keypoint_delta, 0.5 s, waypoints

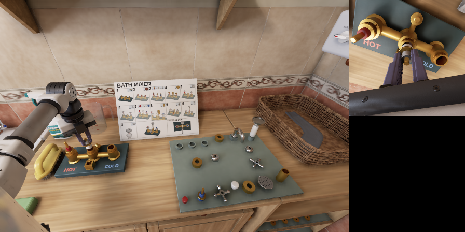R -360 460 435, 0 100 0, 74 0 67, 17. Base. Head 28 37. Camera 1473, 0 61 80, 100 0 0

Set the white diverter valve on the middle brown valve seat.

R502506500513500511488500489 B500500500
